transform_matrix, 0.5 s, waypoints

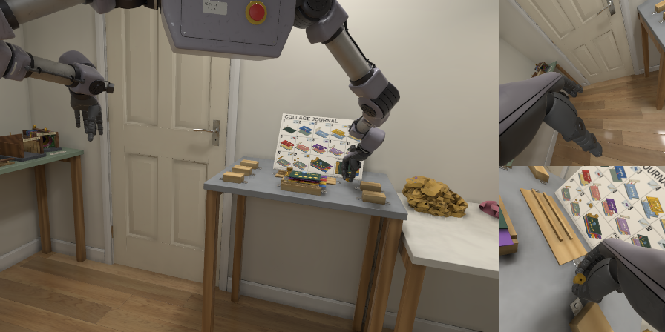R 382 -638 39, 0 -1 -100, 100 3 0, 18, tips 15 29 124, 22 61 126, 5 62 125, -12 41 57, -27 39 52. L 291 342 216, 0 0 -100, -100 0 0, 96, tips 15 12 123, 26 -105 124, 5 -106 125, -16 -106 122, -40 -102 103. Base. Camera -815 146 400, 93 -26 -24, -26 -96 7
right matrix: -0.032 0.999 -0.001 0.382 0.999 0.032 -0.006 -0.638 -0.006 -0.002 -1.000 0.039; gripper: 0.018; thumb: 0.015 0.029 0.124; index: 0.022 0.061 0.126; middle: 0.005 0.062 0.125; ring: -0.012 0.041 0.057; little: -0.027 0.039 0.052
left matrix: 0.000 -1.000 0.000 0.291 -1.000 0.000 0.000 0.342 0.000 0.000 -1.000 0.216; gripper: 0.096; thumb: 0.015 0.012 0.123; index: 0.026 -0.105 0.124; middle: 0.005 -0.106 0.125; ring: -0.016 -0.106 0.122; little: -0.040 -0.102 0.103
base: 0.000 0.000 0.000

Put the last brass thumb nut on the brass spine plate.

right matrix: -0.511 0.859 -0.001 0.379 0.859 0.511 -0.007 -0.557 -0.005 -0.004 -1.000 0.078; gripper: 0.003; thumb: 0.016 0.040 0.121; index: 0.021 0.054 0.124; middle: 0.005 0.057 0.123; ring: -0.012 0.042 0.056; little: -0.027 0.040 0.051
left matrix: 0.000 -1.000 0.001 0.291 -1.000 0.000 0.000 0.342 0.000 -0.001 -1.000 0.216
